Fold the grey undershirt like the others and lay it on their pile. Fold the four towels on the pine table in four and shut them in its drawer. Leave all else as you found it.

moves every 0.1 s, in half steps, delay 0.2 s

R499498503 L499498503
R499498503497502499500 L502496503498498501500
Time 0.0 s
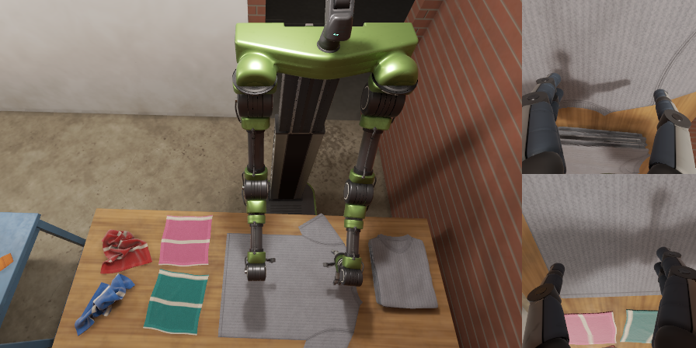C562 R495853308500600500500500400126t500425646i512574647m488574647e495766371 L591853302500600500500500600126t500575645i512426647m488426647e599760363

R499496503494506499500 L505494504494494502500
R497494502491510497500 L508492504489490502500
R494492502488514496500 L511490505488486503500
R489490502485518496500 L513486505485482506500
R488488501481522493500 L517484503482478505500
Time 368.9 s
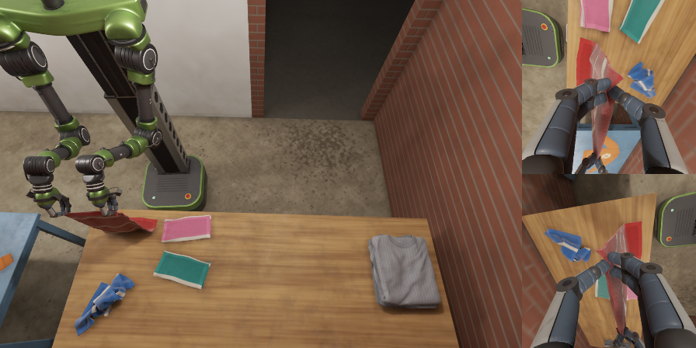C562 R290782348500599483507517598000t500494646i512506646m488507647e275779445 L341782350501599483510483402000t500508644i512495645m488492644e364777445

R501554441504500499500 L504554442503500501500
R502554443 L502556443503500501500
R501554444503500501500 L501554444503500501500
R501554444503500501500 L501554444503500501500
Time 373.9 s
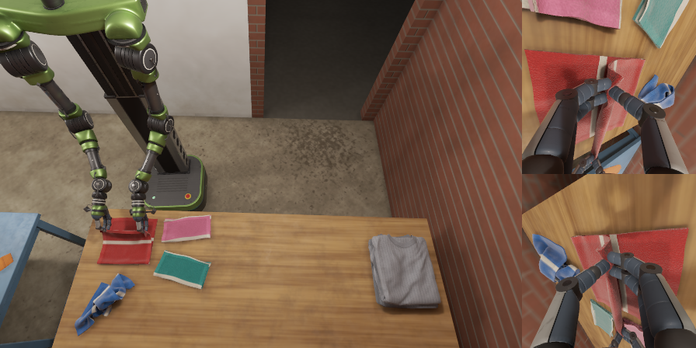C562 R295859355498583444511556582000t500494646i512506646m488507646e269785472 L346859353499583444507444417000t500508644i512495645m488492644e374784470

R500534550487500499500 L499534549488502501500
R498530540 L498528540493500500500
R500522532494500499500 L500522532496500501500
R501512519 L499512520
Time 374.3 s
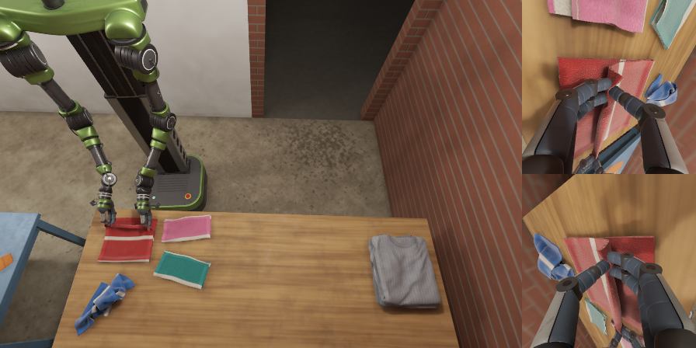C562 R295866364498578437511563577000t500494646i512506646m488507646e267785477 L346866361498578437506437422000t500508644i512495645m488492644e375785475

R500506510
hold
hold
hold
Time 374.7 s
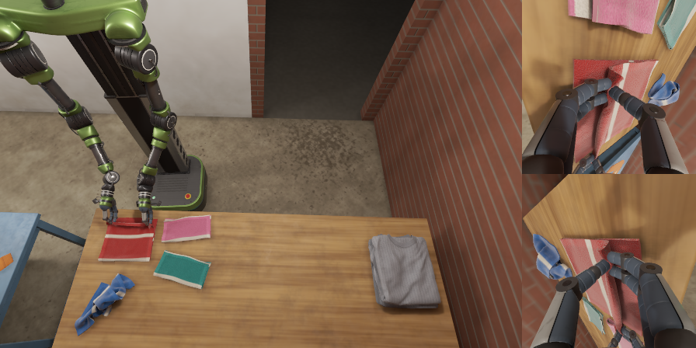C562 R295868367498577436511564576000t500494646i512506646m488506646e266785478 L345868365498577436506436423000t500508644i512495645m488492644e376785476

hold
hold
L500500500
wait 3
Ri500479489m500478489 Lt500477486i500517491m500515494
Rt500519489i500487493m500486493 Lt500484491i500510495m500509497
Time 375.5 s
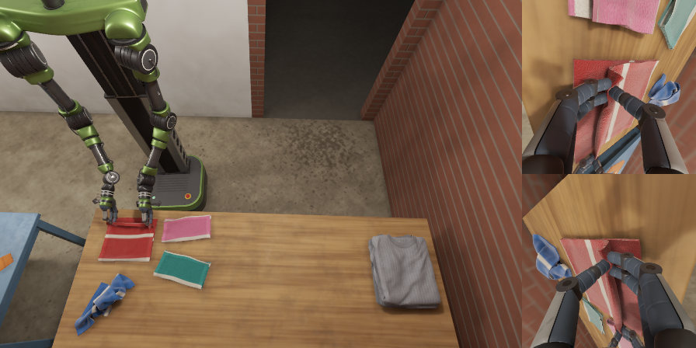C562 R295868367498577436511564576000t500494646i512506646m488507646e267785478 L345868364498577436506437423000t500508644i512495645m488492644e376785476

Rt500500497i500502498m500501498 Lt500500498i500496500m500497501
Rt500487499i500512500m500512500 Lt500511501i500486501m500489502
Rt500485500i500514500m500514500 Lt500513501i500485501m500488502
Rt500485501i500514501m500514501 Lt500513501i500486501m500488502
Rt500493501i500507501m500506501 Lt500506501i500494501m500495501
Rt500499500i500502500 Lt500501500
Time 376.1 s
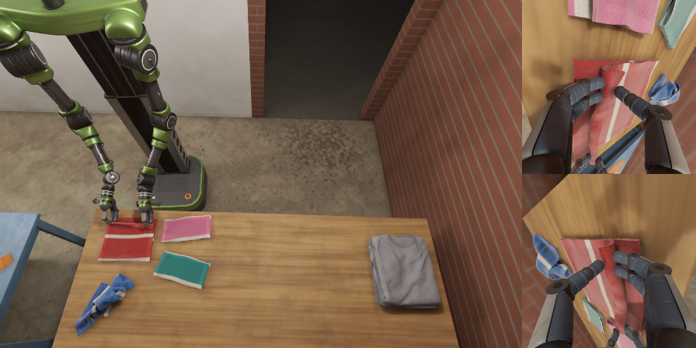C562 R295868367498577436511564576018t500482645i512517646m488517646e267785478 L345868364498577436506437423018t500518645i512483646m488482646e376785476

Ri500499500m500499500 Li500501500m500501500
Lt500499500i500501500
hold
hold
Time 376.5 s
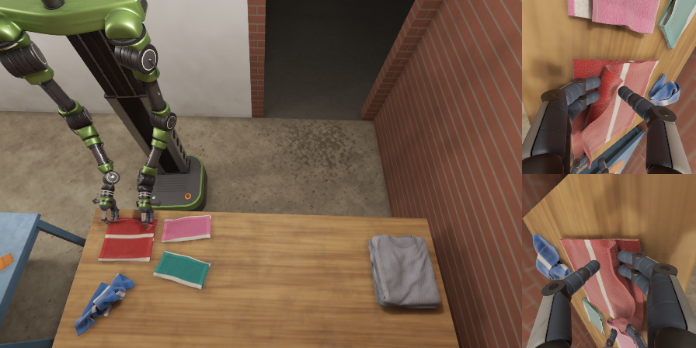C562 R295868367498577436511564576025t500479645i512521646m488520647e267785478 L345868364498577436506437423025t500522645i512479647m488479647e376785476

R501498504
R500500514 L502500513
R501500526 L501500526
R501500540 L502500542
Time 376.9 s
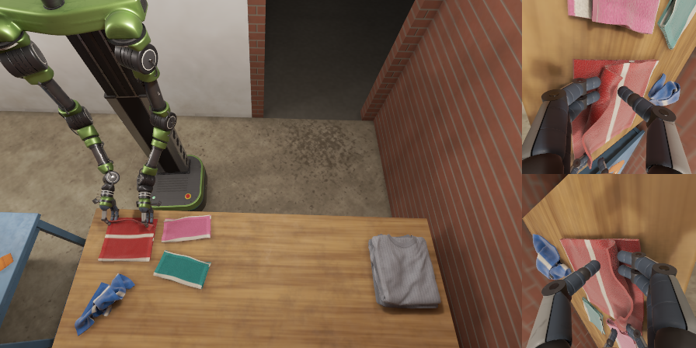C562 R295868367498577436511564576024t500479645i512520646m488520647e266785478 L345868364498577436506437423024t500521645i512480647m488480647e376785476

R500500550 L501500552
R500500553501500502500 L501498552
R499496549 L502496549502500499500
R499476537510502500500 L501478538509500499500
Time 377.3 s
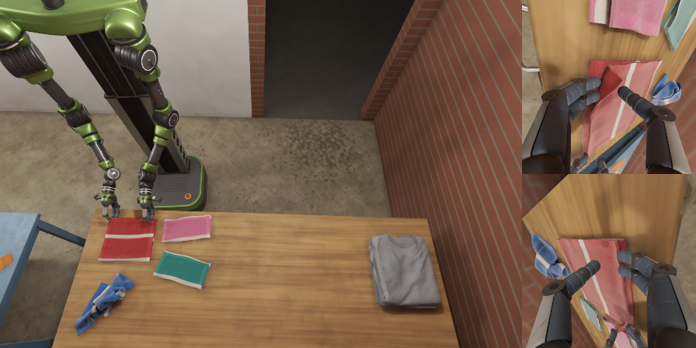C562 R295868374498577436511564576024t500479645i512520646m488520647e264785482 L346868371498577436506437423024t500521645i512480647m488480647e378785480

R499456527517502500500 L501456526516498499500
R501440516523500499500 L498438516522500500500
R503434508523500499500 L498432508522500500500
R502432499523500499500 L499432503522500500500
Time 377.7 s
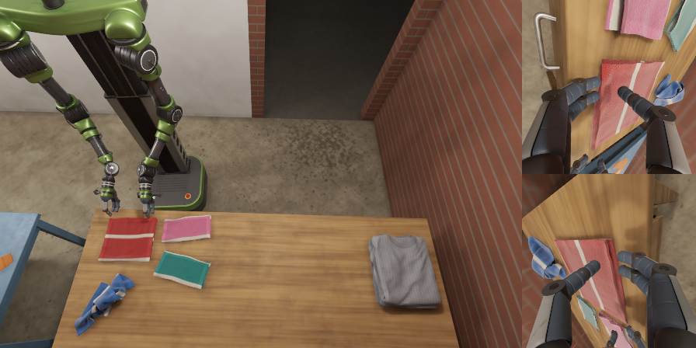C562 R295864380497581441512559580024t500479645i512520646m488520647e260784488 L346864377499581441507441420024t500521645i512480647m488480647e382784487

R501434494522500500500 L499436498522498500500
R500436490522498500500 L498436494522498500500
R501438487522498500500 L499438491522498500500
R500436483522500500500 L498438489522500500500
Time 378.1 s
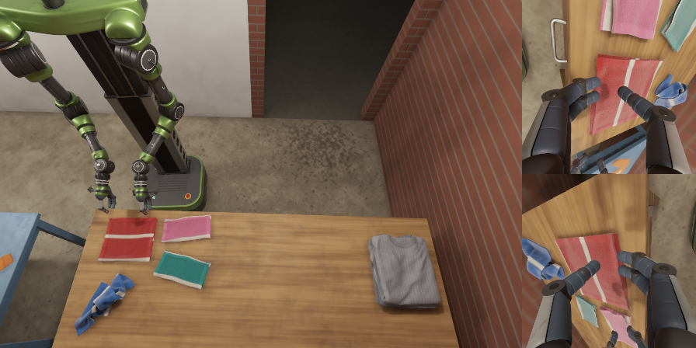C562 R295853380498588452512548587024t500479645i512520646m488520647e258783492 L346853378499588452507452413024t500521645i512480647m488480647e384784491

R500436478522500500500 L498438487523498499500
R499438474523500499500 L499438484523498499500
R500440471523500499500 L499438481522498500500
R499442467521498498500 L497442478520500501500
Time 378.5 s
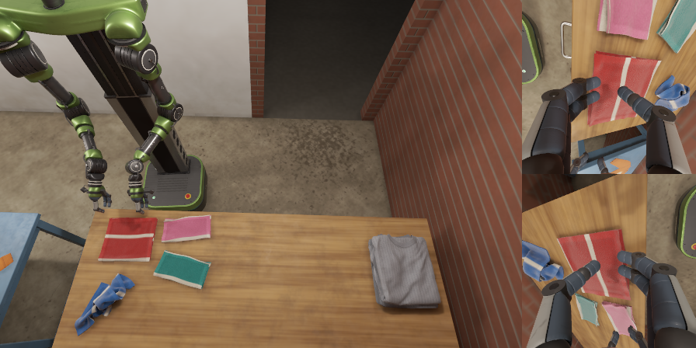C562 R295843377498593464512536592024t500479645i512520646m488520647e260783491 L346843376500593463508463407024t500521645i512480647m488480647e382784490

R500448468519498499500 L499448477519500499500
R500458471514498500500 L498458479516500499500
R500466476512500499500 L499466484512500499500
R500478486 L500480490
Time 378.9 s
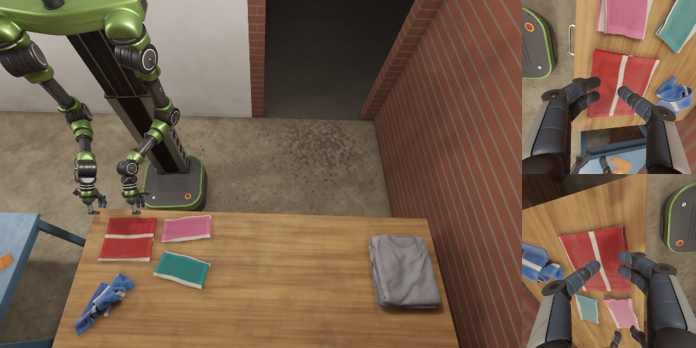C562 R295834372499597476512524596024t500479645i512520646m488520647e264784484 L345834372500597475508475404024t500521645i512480647m488480647e379785483

L499488496503500501500
hold
hold
hold
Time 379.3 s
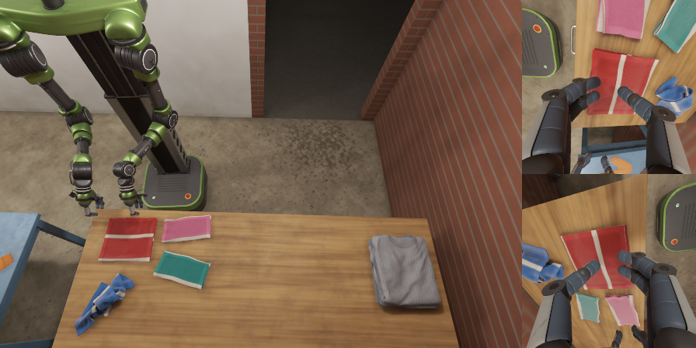C562 R295830369500598479512520597024t500479645i512520646m488520647e267785479 L345830370500598479508479403024t500521645i512480647m488480647e377785479

hold
hold
R500502500
hold
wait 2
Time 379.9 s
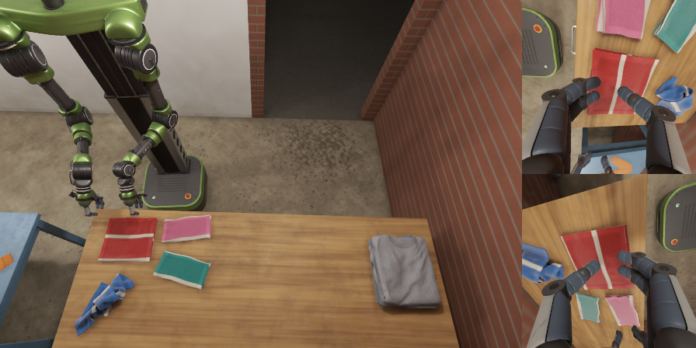C562 R295830369500598479512520597024t500479645i512520646m488520647e267785478 L345830370500598479508479403024t500521645i512480647m488480647e377785479

B499500500
B491500499
B477500499
B461500498
B449500497
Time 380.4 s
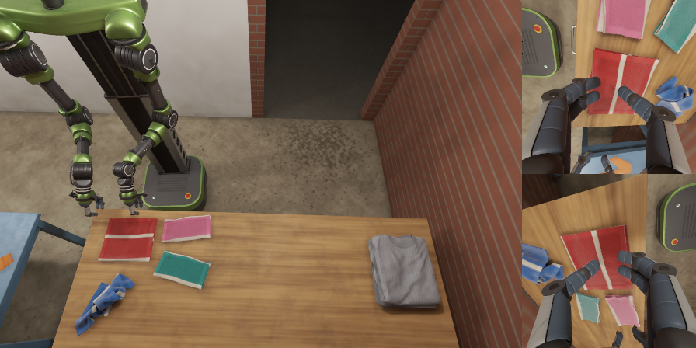C562 R295831369500598480512520597024t500479645i512520646m488520647e267785480 L345831371500598479508479403024t500521645i512480647m488480647e377785480

B443500496
B443500497
B449500497
B461500498
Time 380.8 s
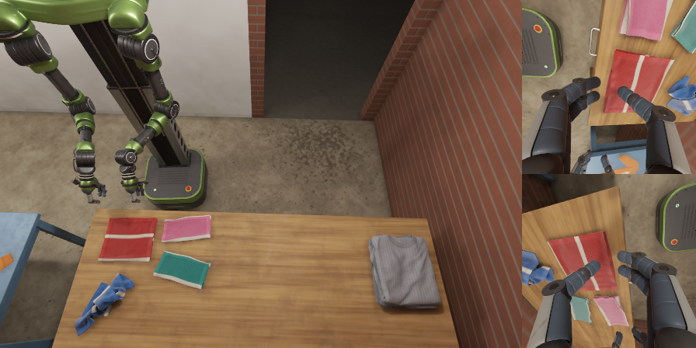C562 R293830390499598479513521597024t500479645i512520646m488520647e265785500 L343830390500598479508479403024t500521645i512480647m488480647e377785499

B477500498
hold
hold
hold
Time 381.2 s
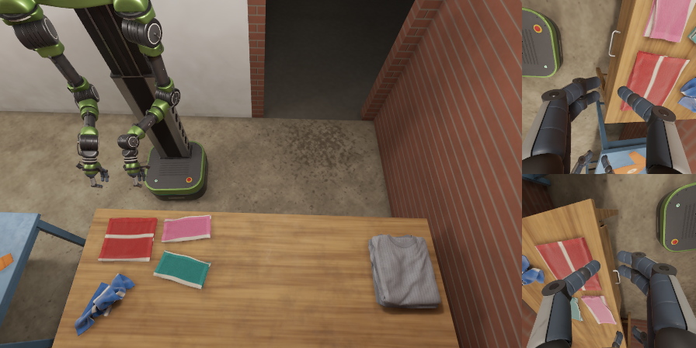C562 R292830408499598479513521597024t500479645i512520646m488520647e265785516 L342830408499598478507478403024t500521645i512480647m488480647e376785515

hold
hold
hold
R499494506 L503496505498496501500t500508500i500492500m500492500
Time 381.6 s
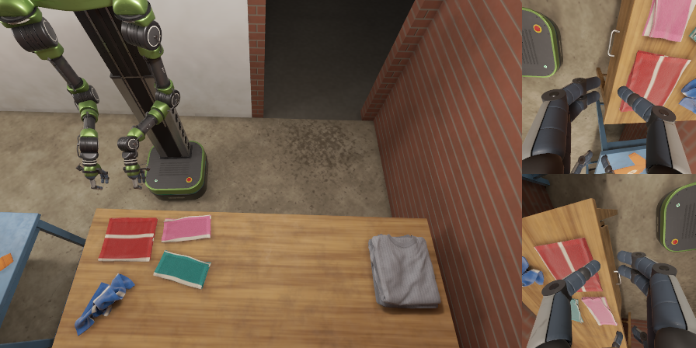C562 R292831405499598480513520597024t500479645i512520646m488520647e265785516 L342831405499598479507479402024t500521645i512480647m488480647e376785514

R500492500 L509500499498490504500t500509500i500491500m500491500
R499490498 L512500497499484506500
R500486500 L515500497497480507500
R499484503 L517498500497478507500
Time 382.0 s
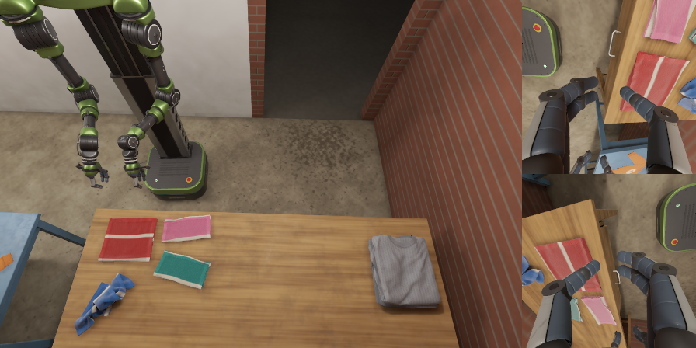C562 R291830407499598479513521597024t500479645i512520646m488520647e265785516 L342830407499598478509478403034t500526646i512475647m488475647e376785515

R499480506 L519498504496474508500
R497478507 L522498504497470509500
R497478507 L524498503495468511500
R498476504 L524498500493464512500
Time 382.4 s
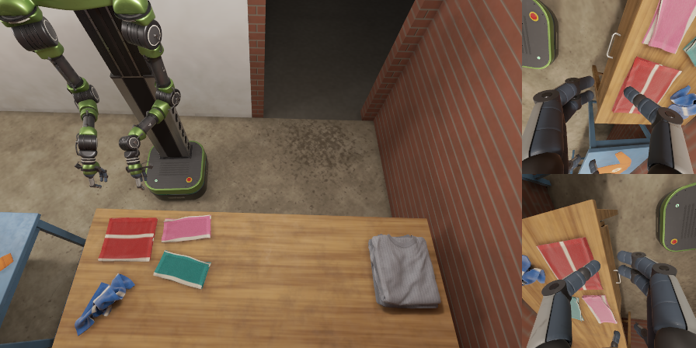C562 R291828406499598479513521597024t500479645i512520646m488520647e265785516 L345830406498597477522478405042t500530645i512471647m488471647e376785516

R498474504500498500500 L527498501493462512500
R496472505 L527498501495458513500
R497470507 L528498503495456513500
R497470507 L528498503493454514500
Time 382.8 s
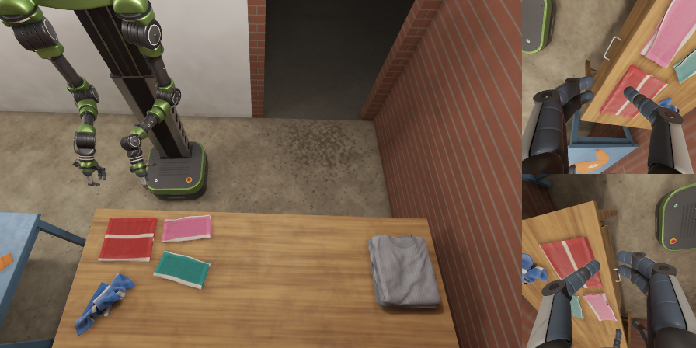C562 R291824407499598479513521597024t500479645i512520646m488520647e265785516 L349830406496596473542477412042t500530645i512471647m488471647e376785517

R497470507 L527498504493454514500
R496472505 L526498502493454514500
R496472505 L523500501495454513500
R496472505 L520500501495454513500
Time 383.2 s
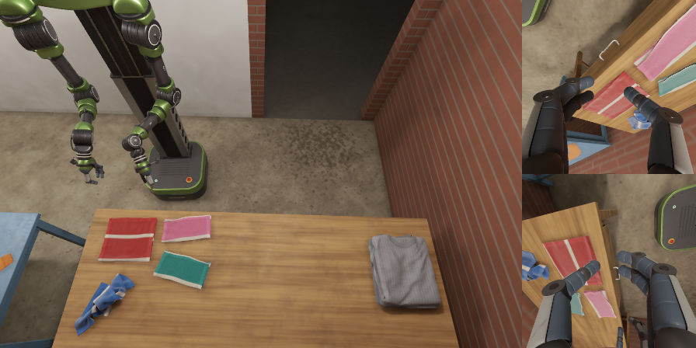C562 R290819408500598479513521597024t500479645i512520646m488520647e265785517 L354830406496595468566479428042t500530645i512471647m488471647e377785517

R497472507499500498500 L518498502496456515500
R496474508 L517498503494456516500
R496474508 L517498503493456514500
R496476508500498500500 L514500503493454514500
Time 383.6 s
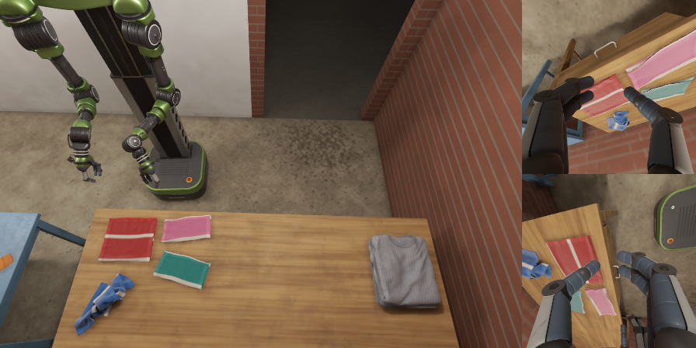C562 R290814408500598479513521597024t500479645i512520646m488520647e265785516 L358830406497593464584483449042t500530645i512471647m488471647e376785516

R496476505 L511500502495454513500
R496476505 L507500503496454515500
R496476505 L504498502494456516500
R496478508 L502500503492458520500
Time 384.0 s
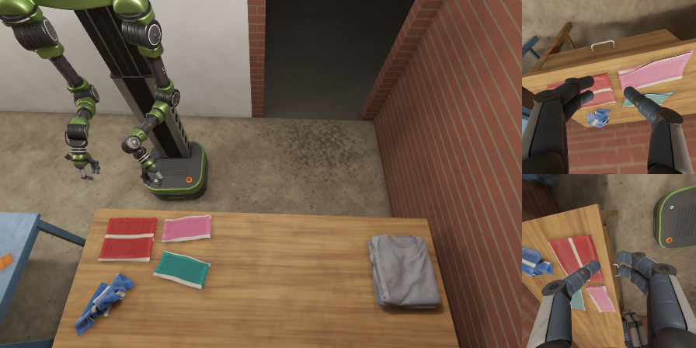C562 R289810409500598479512521597024t500479645i512520646m488520647e265785517 L360830406498592460596490473042t500530645i512471647m488471647e375785514

R496478508 L502500503490462524500
R496478508500502500500 L503504505487464528500
R497478507 L503504505485466532500
R496478505 L502508506485466532500
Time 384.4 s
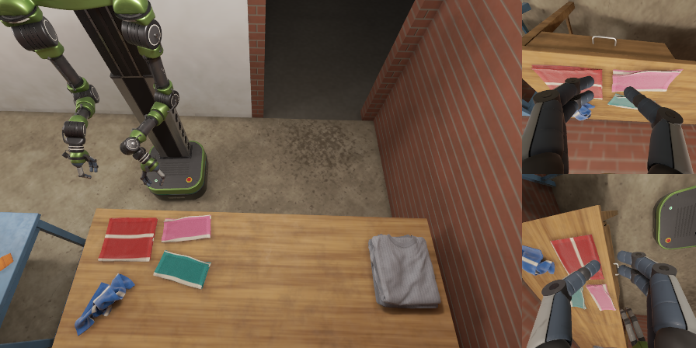C562 R288807410500598479512521597024t500479645i512520646m488520647e265785516 L361830406499589455600501498042t500530645i512471647m488471647e375785512

R496478505499502498500 L499510506485468532500
R494480506 L499512506485468532500
R496480508 L499514506485468532500
R496480508500502500500 L500516507485466532500
